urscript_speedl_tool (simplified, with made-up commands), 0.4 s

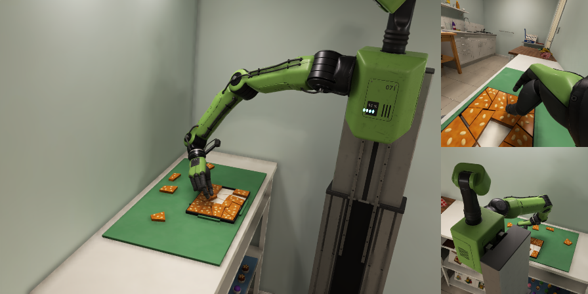R 8 693 1338, 40 86 -33, -25 -24 -94, 22, tips 15 21 125, 15 73 125, 7 43 74, -10 40 66. Base. Camera 1618, 3 36 93, 100 -7 0

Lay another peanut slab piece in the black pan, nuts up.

speedl(in_tool([-0.001, -0.001, 0.000, 0.00, 0.00, 0.00]), a=5)
rq_move(198)
set_thumb([0.000, 0.000, 0.000])
set_index([0.000, 0.000, 0.000])
set_middle([0.000, 0.000, 0.000])
set_ring([0.000, 0.000, 0.000])
set_base([0.000, 0.000, -0.297])
